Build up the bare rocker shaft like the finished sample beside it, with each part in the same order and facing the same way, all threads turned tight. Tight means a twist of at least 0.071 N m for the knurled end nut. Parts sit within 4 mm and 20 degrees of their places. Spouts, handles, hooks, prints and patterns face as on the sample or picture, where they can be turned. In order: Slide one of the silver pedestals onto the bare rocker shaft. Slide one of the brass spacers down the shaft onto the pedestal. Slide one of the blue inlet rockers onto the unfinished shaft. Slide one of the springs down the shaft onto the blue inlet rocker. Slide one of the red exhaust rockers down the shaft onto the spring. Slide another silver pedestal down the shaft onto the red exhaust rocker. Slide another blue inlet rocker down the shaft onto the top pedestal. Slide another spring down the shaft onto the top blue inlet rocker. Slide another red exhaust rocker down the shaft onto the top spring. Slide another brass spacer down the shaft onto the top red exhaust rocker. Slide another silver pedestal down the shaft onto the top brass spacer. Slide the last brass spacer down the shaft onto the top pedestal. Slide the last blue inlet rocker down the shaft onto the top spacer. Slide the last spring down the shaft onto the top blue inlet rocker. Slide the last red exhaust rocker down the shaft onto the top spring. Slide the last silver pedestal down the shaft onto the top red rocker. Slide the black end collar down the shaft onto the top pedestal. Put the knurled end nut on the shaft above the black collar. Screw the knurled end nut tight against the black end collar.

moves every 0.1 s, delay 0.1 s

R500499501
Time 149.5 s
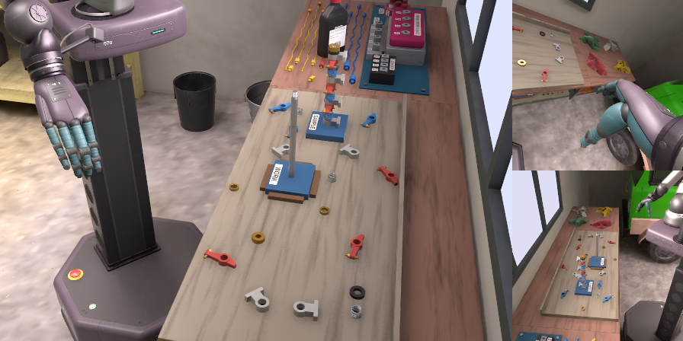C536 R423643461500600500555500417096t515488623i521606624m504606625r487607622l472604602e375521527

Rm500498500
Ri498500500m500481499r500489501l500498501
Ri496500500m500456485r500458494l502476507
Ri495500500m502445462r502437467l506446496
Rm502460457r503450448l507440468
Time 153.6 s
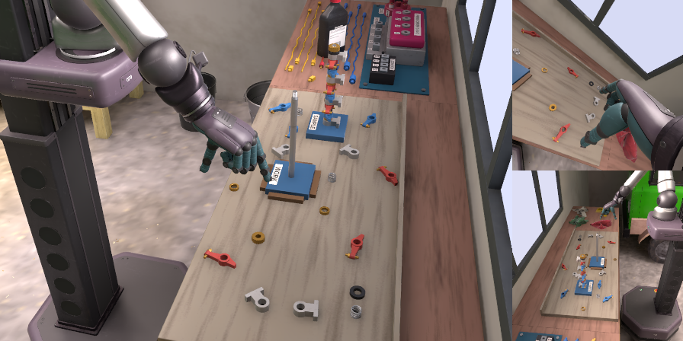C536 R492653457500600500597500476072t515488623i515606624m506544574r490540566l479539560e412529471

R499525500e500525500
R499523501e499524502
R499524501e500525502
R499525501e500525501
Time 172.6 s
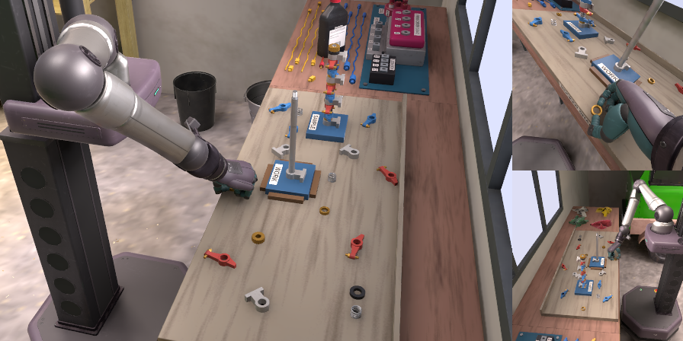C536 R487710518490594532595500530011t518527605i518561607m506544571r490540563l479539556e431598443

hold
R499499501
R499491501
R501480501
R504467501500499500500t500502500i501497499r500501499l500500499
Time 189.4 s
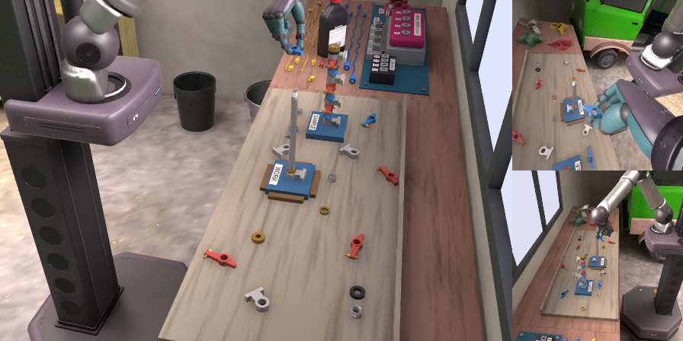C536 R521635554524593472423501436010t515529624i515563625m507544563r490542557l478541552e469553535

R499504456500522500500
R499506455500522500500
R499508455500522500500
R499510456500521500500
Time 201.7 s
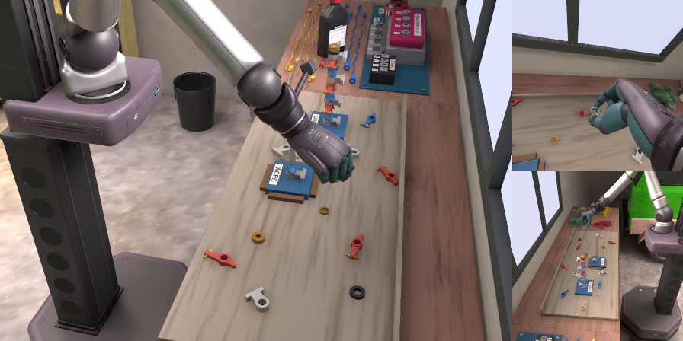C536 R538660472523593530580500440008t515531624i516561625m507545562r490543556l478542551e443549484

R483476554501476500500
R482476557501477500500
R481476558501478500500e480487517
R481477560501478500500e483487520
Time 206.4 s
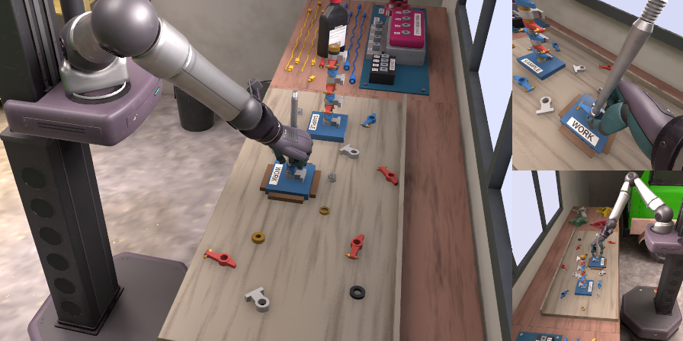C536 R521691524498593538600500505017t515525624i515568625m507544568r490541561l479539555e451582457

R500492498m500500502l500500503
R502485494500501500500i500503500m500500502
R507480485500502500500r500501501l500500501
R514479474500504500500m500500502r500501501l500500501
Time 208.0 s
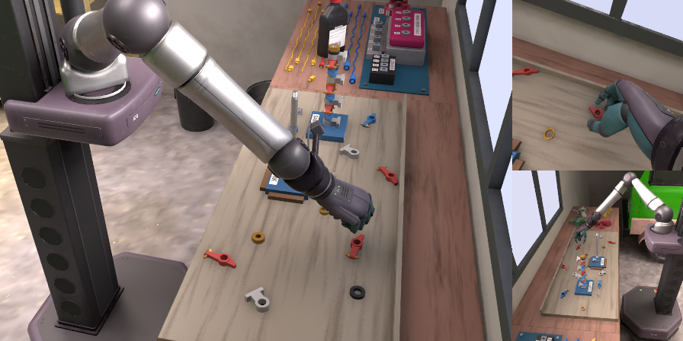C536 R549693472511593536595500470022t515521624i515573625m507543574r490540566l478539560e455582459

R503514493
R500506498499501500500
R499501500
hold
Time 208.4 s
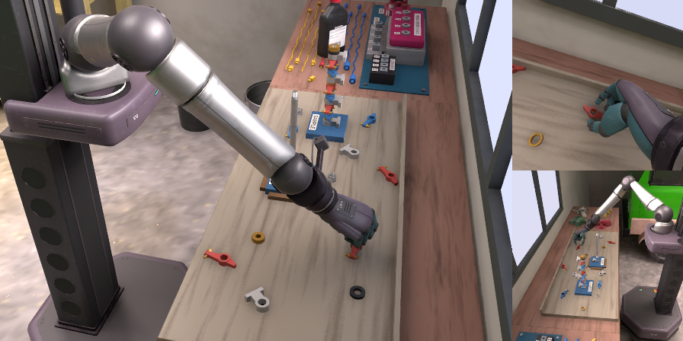C536 R551698469512593536594500467022t515521624i515573625m507543574r490540566l478539560e456588456

hold
R504504500500501500500
R507510499500502500500
R507515499500502500500
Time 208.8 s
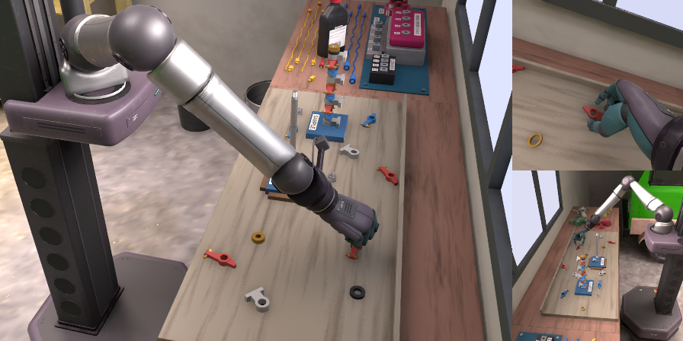C536 R551699469512593536594500467022t515521624i515573625m507543574r490540566l478539560e457588457

R503516499t500505500i500495500
R500512500
R499508500t500505500i500495500
Rt500501500
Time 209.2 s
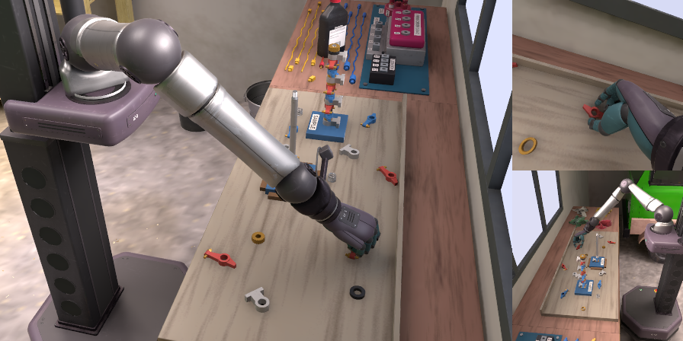C536 R553704469513593535594500465016t515525624i515569626m507543574r490540566l478539560e459593456

Rt501507498i501492498m500500499r500500499l501500499
Rt500502499i500496499m499500500r499500500l501500500
Rt501507498i501493498m500500498r500500498l500500498
Rt501512497i502488496m500500497r500500497l500500497
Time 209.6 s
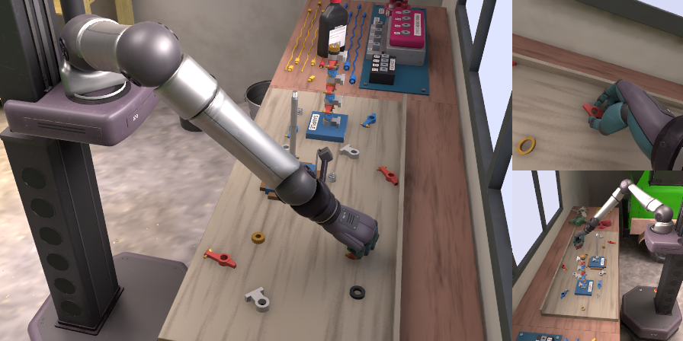C536 R553705468513593535594500465012t515527624i516565625m506543573r490540565l479539559e459594455

Rt501516496i502485495m500500497
Rt501515496m500500497r500500497l501501497
Rm500500497r500500497
Ri502486496m500500497l501501498
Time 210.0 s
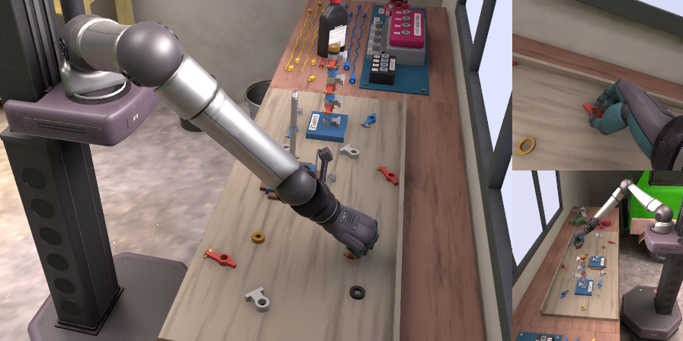C536 R553705469513593535594500465009t515529624i516563624m506543569r490540561l479540555e459594455

Rm500500497r500501497l500500498
hold
R500498501m500500497r500501497l500500498
R499493501
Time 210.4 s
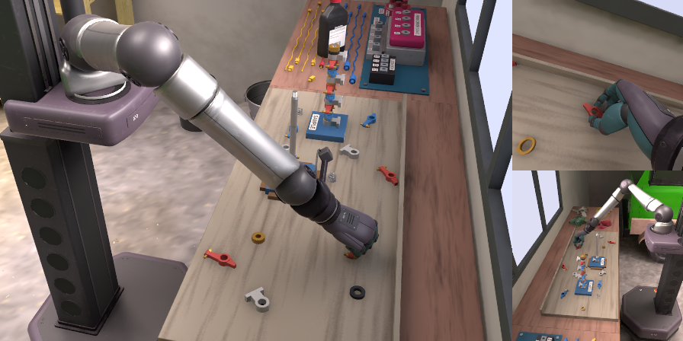C536 R553705469513593535594500465009t515529624i516563625m507543566r490541558l479540553e459594455

R499485502
R496474505m500501498r499501499l500501499
R494465509
R489457516
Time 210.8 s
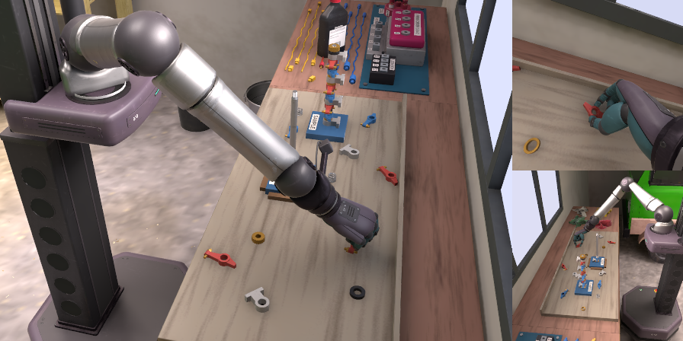C536 R552699469513593535594500465010t515529624i516563625m507544563r490542557l478541551e458590457

R485452522500499500500
R481449528500498500500
R479449531
R478450534500498500500
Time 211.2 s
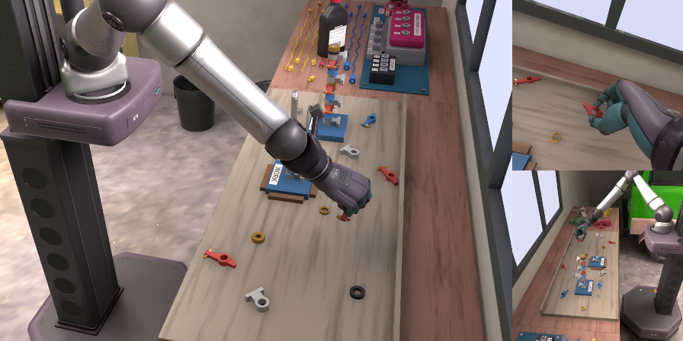C536 R547683477513593535594500466010t515529624i516563625m507544563r490542556l478541551e453574463

R477451535500498500500
R477451535500497500500e478454539
R477451535
R478452535500497500500
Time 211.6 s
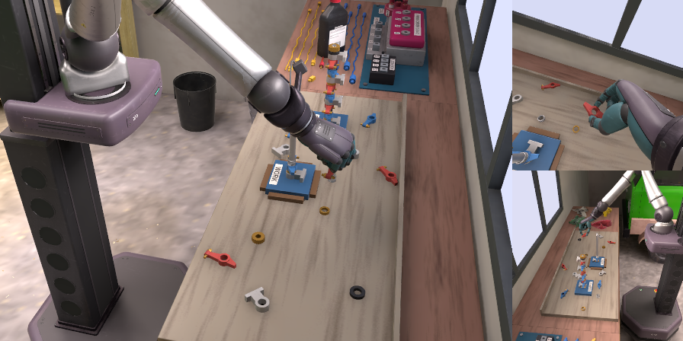C536 R538663491512593535595499469010t515529624i516563625m507544563r490542556l478541551e443553478

R478452536
R478453537501497500500
R477455539501497501500
R477460542501497501500
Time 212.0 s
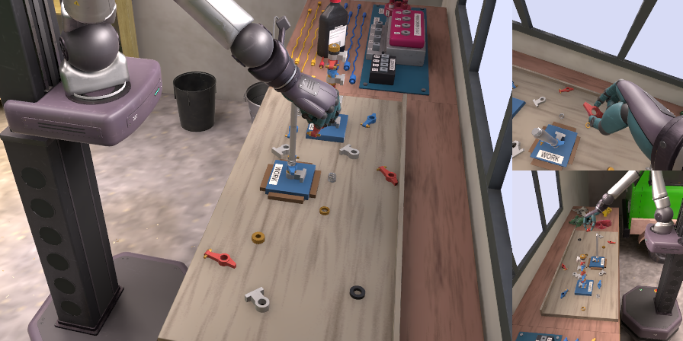C536 R531647504511593536596500472010t515529624i516563625m507544563r490542556l478541551e433540496

R478466544500496500500
R479479542500496500500
R482492537500496500500
R486504528501496500500
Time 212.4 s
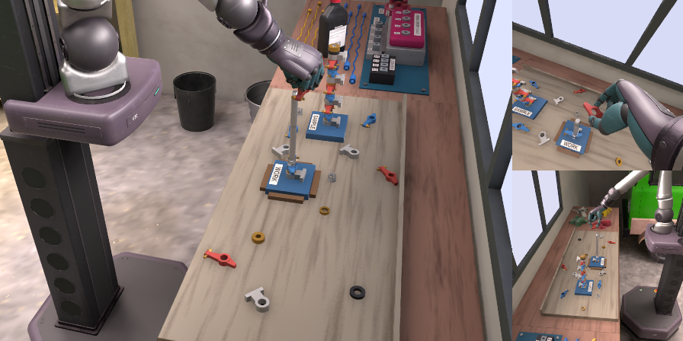C536 R524638517510593536597500475010t515529624i516563625m507544563r490542556l478541551e425535509

R491510518
R495509509500498500500
hold
hold
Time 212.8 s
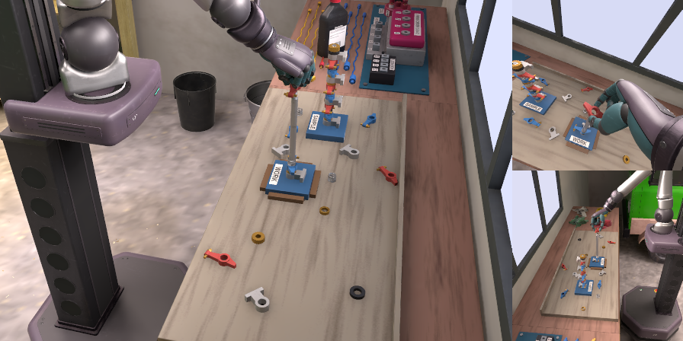C536 R521641523508593537598500478010t515529624i516563625m507544563r490542556l478541551e424535510

hold
hold
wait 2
R499500499
hold
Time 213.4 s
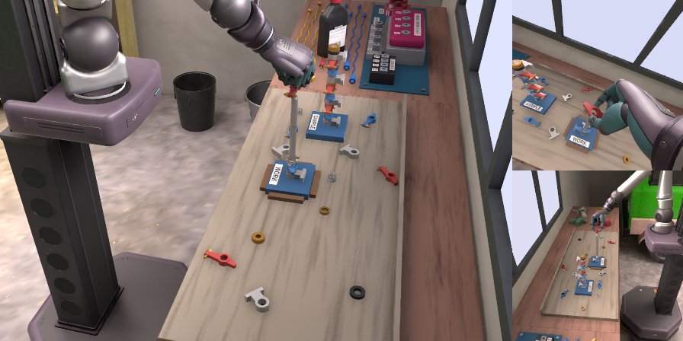C536 R521641524508593536598500479010t515529624i516563625m507544563r490542556l478541551e424535510

hold
R499499499
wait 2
R499503499
R498507499
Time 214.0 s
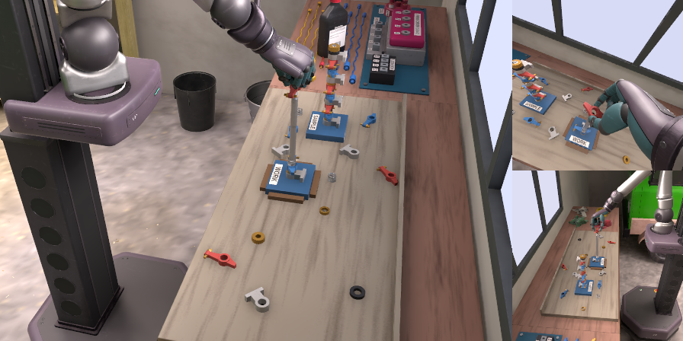C536 R521641523508593536598500479010t515529624i516563625m507544563r490542556l478541551e424535509

R498512499500499500500
R499514500
R499516500
R499519500500499500500
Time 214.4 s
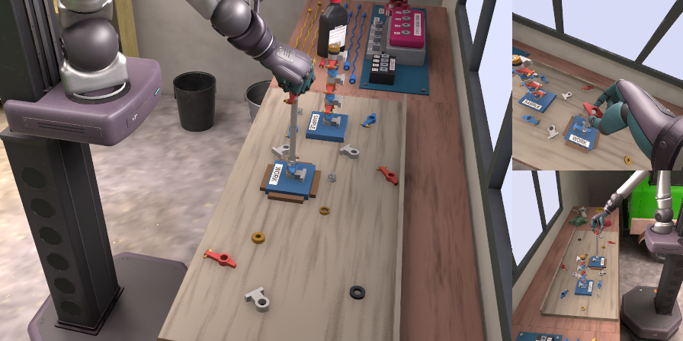C536 R521645523508593536598500480010t515529624i516563625m507544563r490542556l478541551e426536504

R499524499
R499529500500499500500
R499538500500499500500
R499546499
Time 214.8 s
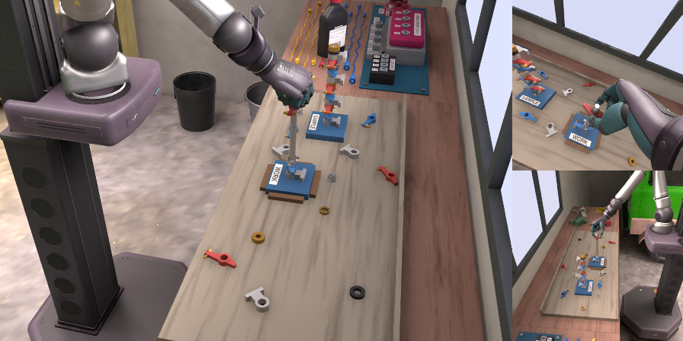C536 R521655523507593537598500481010t515529624i516563625m507544563r490542556l478541551e431542492

R499553500500499500500e530561428
R499555500e529568434
R499552500500499500500e525566447
R499545500e520558461
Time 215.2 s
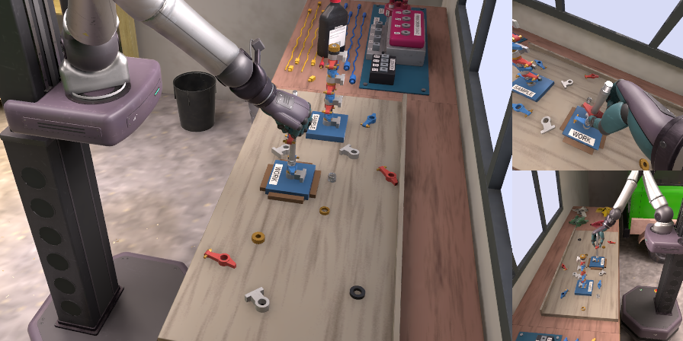C536 R521673523506593537598500482010t515529624i516563625m507544563r490542556l478541551e442561468

R499535500e514544474
R499526500500499499500e510532484
R499516500e506520491
R499509500t500512497i501489497m500501500r500501499e503512495
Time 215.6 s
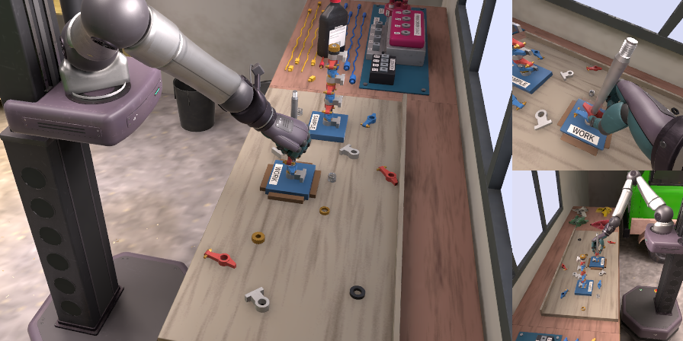C536 R521686523506593537599500483010t515529624i516563625m507544563r490542556l478541551e448578457

R499504500e502506498
Re501502499
Rl500501500
Rt500509498i501491498
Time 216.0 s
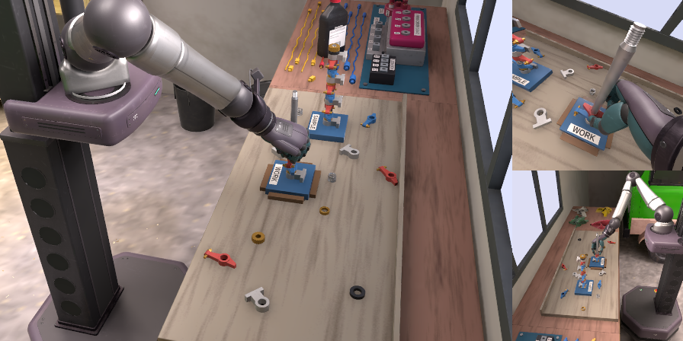C536 R521687523507593537599500483010t515529624i515564625m507545562r490543556l478541551e449582455

Rt500505499i501495499
Rt500504499i501496499
R499500500t500502500i500499500
Rt500499500i500501500
Rt500497500i500503500
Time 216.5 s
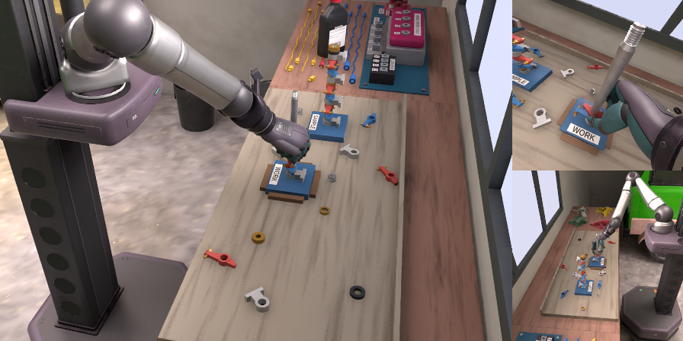C536 R521687523507593537599500483012t516528624i515565625m507545563r490543556l478542551e449582455

Rt500496500i500504500
hold
Rt500497500i500503500m500499505r500499502l501498502
Ri500502500m500499506r500498506l500499503
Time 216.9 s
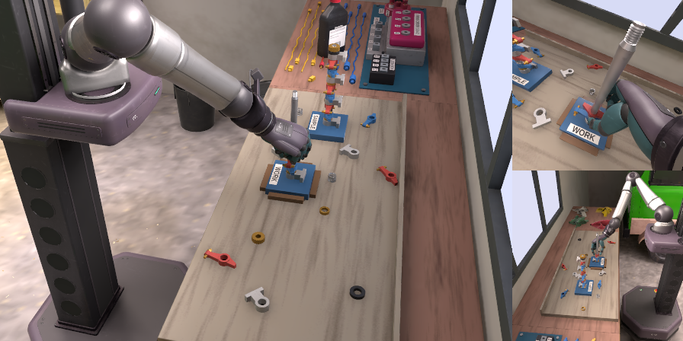C536 R521688523507593537599500483018t515524624i515569625m507545563r490543556l478542551e449582455

Ri500502500m500500506r500499505l500499504
Rm500500506r500499503l500499503
Rm500500502r500498504l501498504
Rm500500502
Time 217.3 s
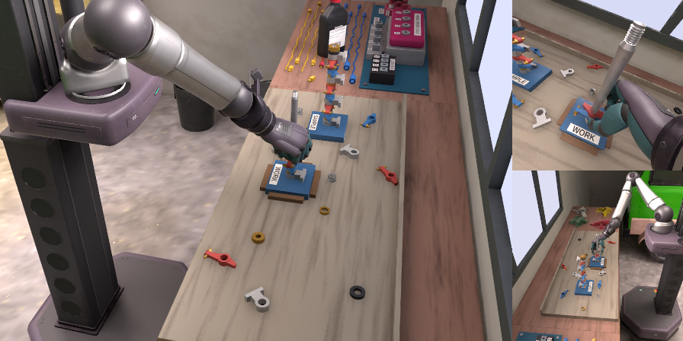C536 R521688523507593537599500483020t515523624i515571625m507544571r490540562l478540556e449582455

R499498500t500493500i500506500m500500502l501499503
R499491499500498500500t500488500i500512500r500500502
R499484496500495500500m500499502r500501501
R500477490500489500500r500501501
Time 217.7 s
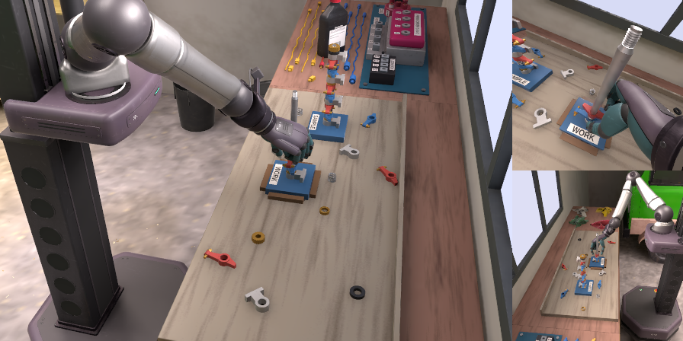C536 R521686523506593537599500484032t515515624i515580625m507544573r490539565l479539559e448581456

R500474484500483500500
R500475480500478500500
R498479478500476500500
R498483477500476500500
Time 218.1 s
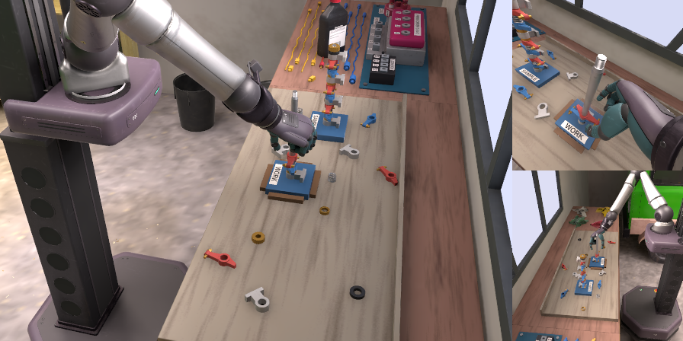C536 R521678518498593538600500505037t515511624i515583625m507543574r490540566l479539559e443568462

R498485476500476500500
R497487475500476500500e501494507
R496488475500476500500e503499503
R495489473500476500500
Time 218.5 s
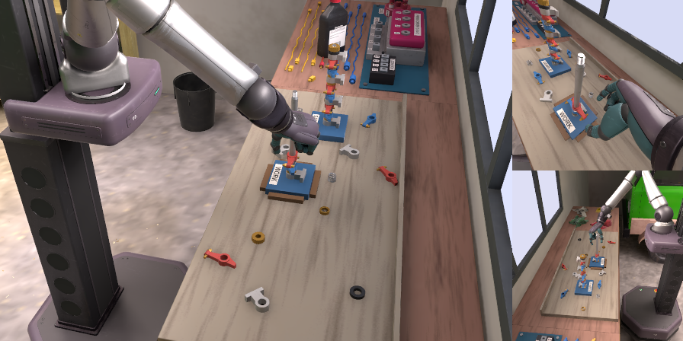C536 R520673509488593535594500534037t515511624i515583625m507543574r490540566l479539559e441563465

R495491470500476500500
R493493467500476501500
R492495464500476501500
R491496461500476500500
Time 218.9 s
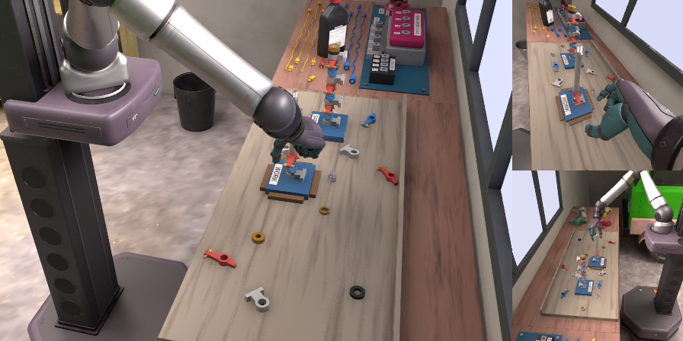C536 R518670498478593530580500560037t515511624i515583625m507543574r490540566l479539559e443565464

R489498457500476500500
R487500455500476500500
R486502453500476501500
R486504454500476501500
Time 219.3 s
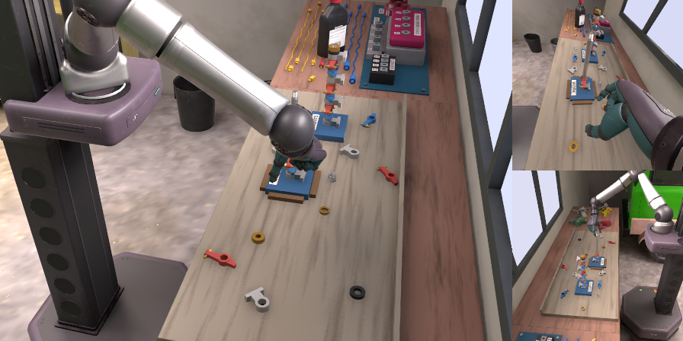C536 R514669482470593522559500581037t515511624i515583625m507543574r490540566l479539559e445571460

R486506454500476501500
R486507456500476500500
R487509457500476500500
R488511459500476500500
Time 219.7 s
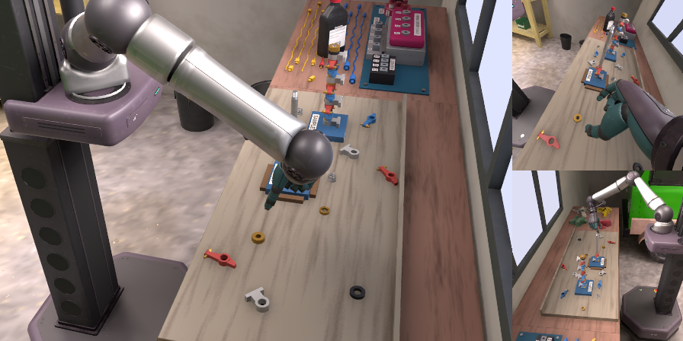C536 R510672465465593513533499594037t515511624i515583625m507543574r490540566l479539559e449580456

R489513461499476500500
R490515463499476500500
R491517465499476500500
R493520467500476501500
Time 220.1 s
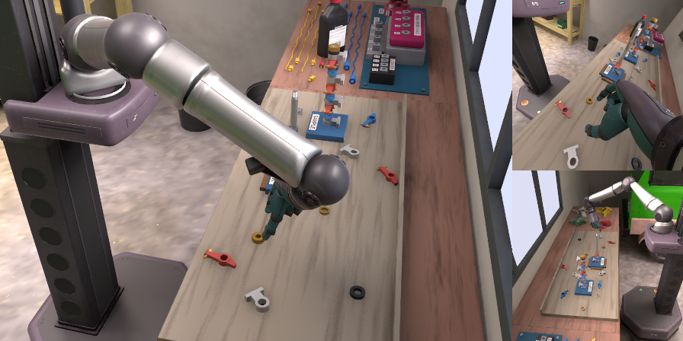C536 R506676450463593502504500600037t515511624i515583625m507543574r490540566l479539559e455590455

R494522469500476501500
R496525471499476500500
R496527473499475500500
R497529474499476500500
